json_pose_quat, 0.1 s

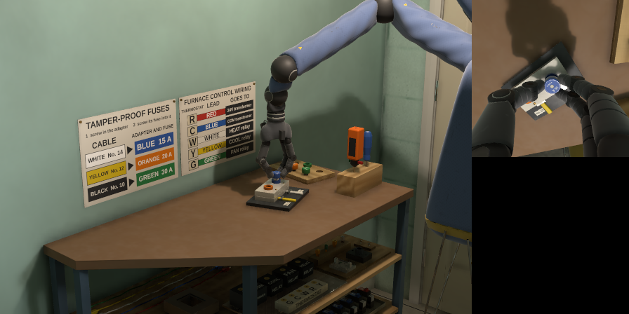R 757 86 85, 0 0 -100, -34 -94 0, 20, tips 0 -21 177, 15 22 178, -15 20 178. Camera -669 1781 808, 66 -69 -29, -73 -69 -1
{"arm": {"position": [0.757, 0.086, 0.085], "rotation": [0.000, -0.985, 0.175, 0.001], "gripper": 0.020, "thumb": [0.000, -0.021, 0.177], "index": [0.015, 0.022, 0.178], "middle": [-0.015, 0.020, 0.178]}}

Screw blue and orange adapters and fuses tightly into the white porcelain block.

{"arm": {"position": [0.757, 0.087, 0.085], "rotation": [0.001, -0.922, 0.388, 0.002], "gripper": 0.005, "thumb": [0.000, -0.011, 0.173], "index": [0.015, 0.013, 0.175], "middle": [-0.015, 0.013, 0.176]}}
